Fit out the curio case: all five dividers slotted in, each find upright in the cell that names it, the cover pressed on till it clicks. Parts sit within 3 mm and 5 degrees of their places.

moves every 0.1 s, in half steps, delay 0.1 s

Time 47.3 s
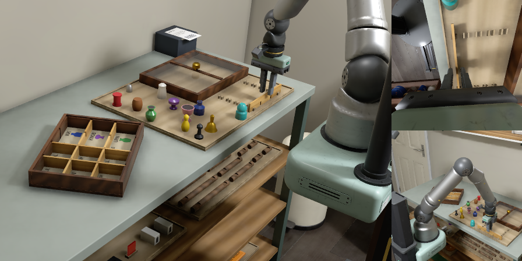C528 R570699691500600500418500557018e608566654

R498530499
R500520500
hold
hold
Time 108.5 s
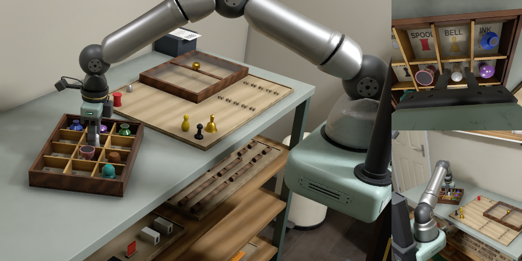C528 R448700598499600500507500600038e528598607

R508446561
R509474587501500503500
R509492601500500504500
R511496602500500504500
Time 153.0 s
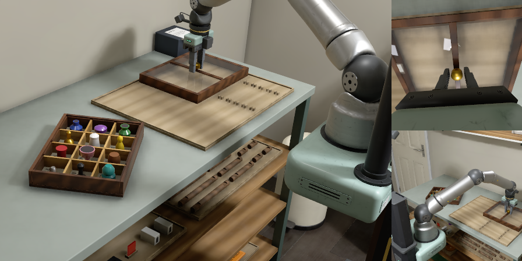C528 R515697727500600501556499583035e568598666

hold
hold
hold
R500490500
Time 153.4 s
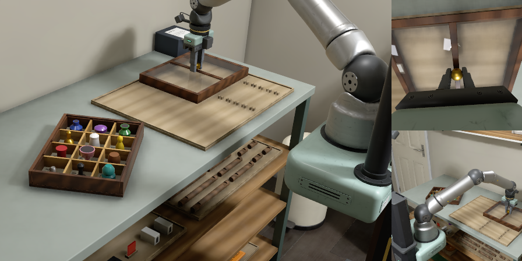C528 R515697727500600501556499583025e568598666

R500474500
R497450493
R491426483
R480420460500498500500
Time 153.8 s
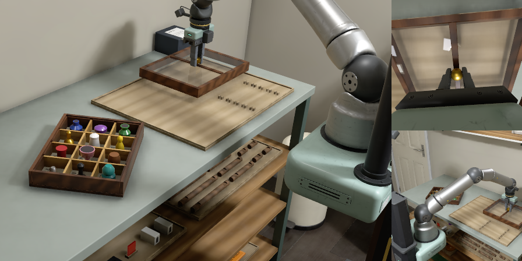C528 R514690726500600501556499583025e569595665

R466436433501494498500
R456460413501490498500
R454480405500488500500
R454492402497488501500e487470464
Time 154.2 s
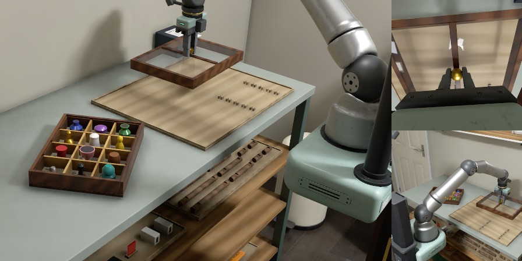C528 R506678710500600502552498586025e568584656

R453498399498488499500e486478466
R452498401500488500500
R450498400500488500500
R452496401498488499500
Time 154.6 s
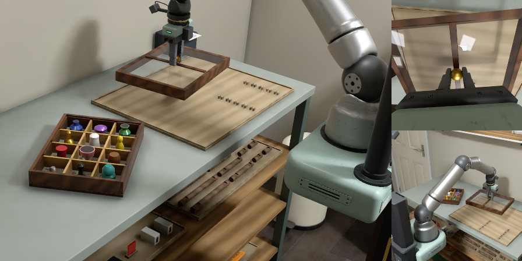C528 R496678688500600501544499590025e565578647

R453498399498488499500
R452498401499488502500
R450498400499488502500
R452498401500488500500
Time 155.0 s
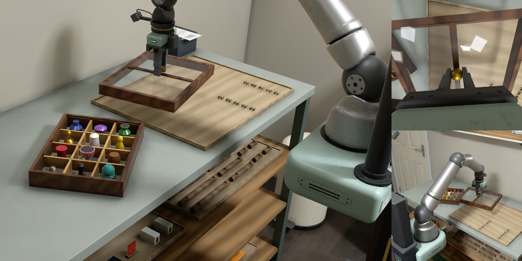C528 R485678666500600501535499594025e559575638

R452498401500488500500
R452498401500488500500
R452498401500486500500
R452498401498486499500
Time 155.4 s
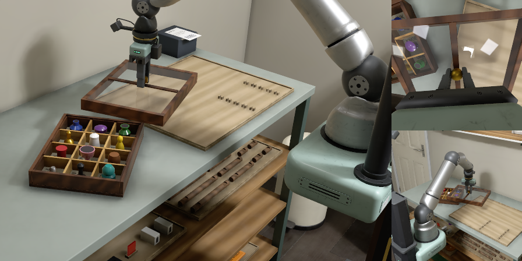C528 R474678644500600501526499596025e552575629

R452496401498488499500
R452498401500488500500
R453498399499488502500
R452498401499488502500
